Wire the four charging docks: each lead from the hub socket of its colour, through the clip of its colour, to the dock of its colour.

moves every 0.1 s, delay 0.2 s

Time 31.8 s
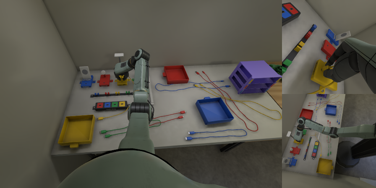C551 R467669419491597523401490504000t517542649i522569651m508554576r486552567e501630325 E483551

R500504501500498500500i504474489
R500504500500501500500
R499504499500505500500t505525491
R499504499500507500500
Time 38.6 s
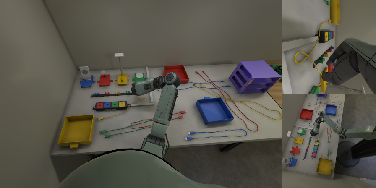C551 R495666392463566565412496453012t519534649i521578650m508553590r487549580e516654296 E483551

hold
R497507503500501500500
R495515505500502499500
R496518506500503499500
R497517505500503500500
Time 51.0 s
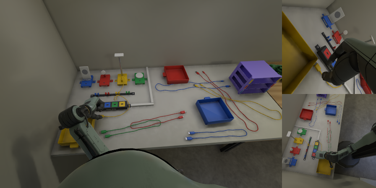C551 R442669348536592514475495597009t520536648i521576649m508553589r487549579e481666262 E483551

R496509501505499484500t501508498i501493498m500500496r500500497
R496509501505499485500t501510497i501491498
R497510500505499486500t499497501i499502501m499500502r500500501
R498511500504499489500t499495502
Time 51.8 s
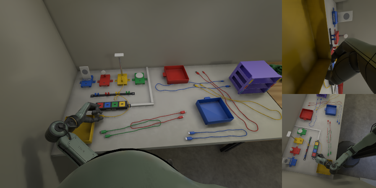C551 R441677349568569525471493596004t520540648i521575650m508552588r487549579e479666259 E483551

Rt501496501
Rt503497501
Rt504497501
Rt505498501
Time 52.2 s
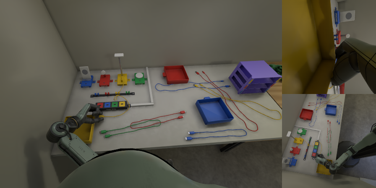C551 R440678349567570524472494596008t516537648i521576651m508552590r487549579e479666259 E483551

Rt504501501i500497500
Rt503506500i500494500
Ri500493500
Rt503507500i501493500
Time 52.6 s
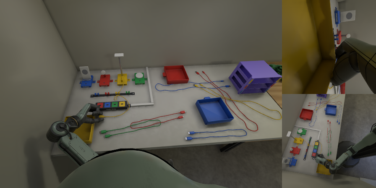C551 R440678349566571524472495596007t517537649i521574651m508552590r487549579e479666260 E483551

R501505501502500498500t503505499i501495498
Rt504510497i502490496m500500497r500500498
Rt505516495i502486494m500500496r500500496
Rt505517495
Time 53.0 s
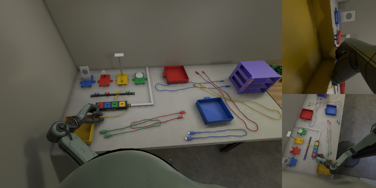C551 R440678349567570524471494596004t516538649i522569650m508552589r487549579e479666259 E483551

Rm500500496r500500496
Rt506516496i502488496m500500496r500500497
Rt507516496m500500496r500500497
Rm500500496r500501497
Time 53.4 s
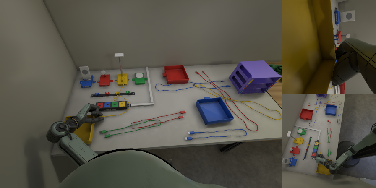C551 R440678349567570524471494596002t515540648i522568649m508552584r487549574e479666259 E483551

hold
Rm500500496r500501497
R502504501500499502500
R503503500498497506500t508516496m500501497r500501497
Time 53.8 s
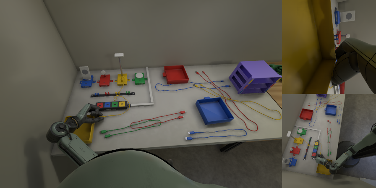C551 R440678349567570524471494596001t515540648i522568650m508553579r487550571e479666259 E483551

R505501500497496509500
R507500499496495511500
R512501498497495508500m500501499r500501499
R517502497499496502500
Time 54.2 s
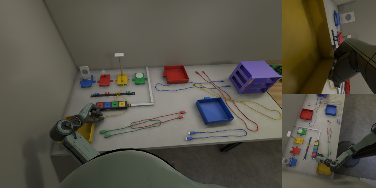C551 R441678348556579524466495594001t516541648i522569650m508554577r487551568e483667258 E483551

R520503496501496497500
R520504496503495495500
R520504495503494493500
R520505495504493490500
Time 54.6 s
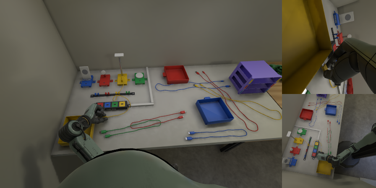C551 R449678347555578529460494591001t517541648i522569650m508554576r487551567e490669252 E483551

R516506495506493488500
R511506495506493488500
R508506497505494490500
R505506498504495492500
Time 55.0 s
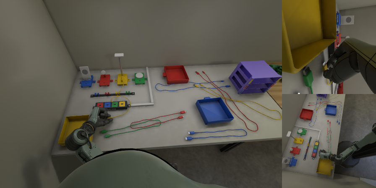C551 R455678346563565542449494586001t518542648i522569650m508554576r487551567e498669246 E483551

R503505499502498495500
hold
R501504500500500500500
hold
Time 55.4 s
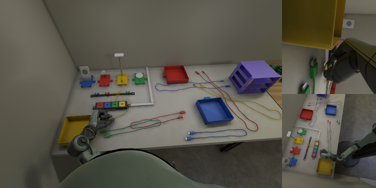C551 R456678345566558547445495584001t517542648i522569650m508554576r487551567e500669243 E483551

Rt505510497i502489497
R501502499500500499500t502503499i501496499
R500501499501500497500t500499500i500500499
Ri500500499
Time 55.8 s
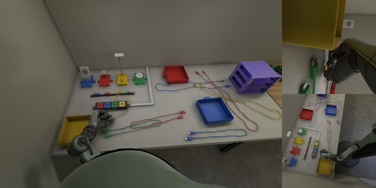C551 R456678345567558547445495584001t517542648i522570650m508554576r487551567e501669243 E483551

Rt501499500i500501500
R501501499t501499500
Rt501496500i499502500
R500502500t502493500i499506499m500499503r500499503
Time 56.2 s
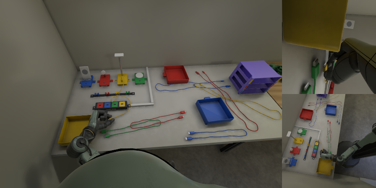C551 R456678345568556548445495583004t516540648i522572650m508554576r487551567e501669243 E483551

Rt503493500i499507499m500499504r500499506
R500502500t502497500i499504500m500499509r500499506
R500502500m500499505r500499507
Rt501501501m500500503r500499506
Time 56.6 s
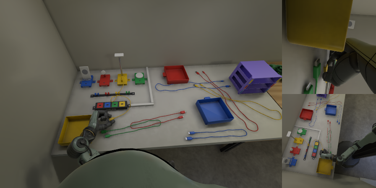C551 R456679345568556548445495584013t518533648i521578649m508553581r487550572e501669243 E483551

Rt502501501i500499500m500500503r500498505
Rr500499503
Rt503501500
Rm500500503
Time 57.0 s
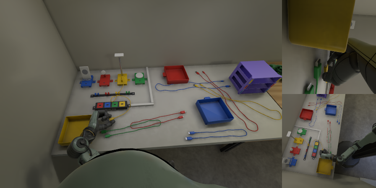C551 R456679345568556548445495584012t518534649i520578650m508552586r487548579e501669243 E483551

R502501500501502500500
R502501500501504500500t504501500m500500503
R501502500
R501503500
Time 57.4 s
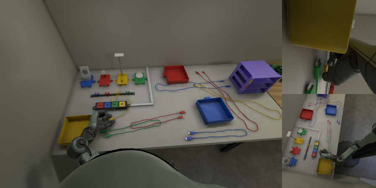C551 R457679345569556546448495585011t518536648i520578650m508552589r487548579e500669244 E483551

hold
Rt505499501
hold
Rt506498501
R501503501t504501500
Rt502504500i500496500
hold
Rt502505500
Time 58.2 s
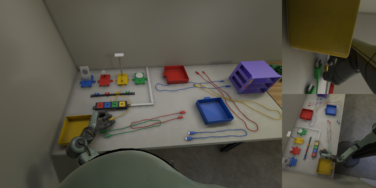C551 R457679345570555546448495585009t517537648i520578650m508552589r487548579e500669244 E483551

Rt502505500i501494500
Rt502505500
R501503500499500500500t502505500i501493500
Rt502503499i501495498
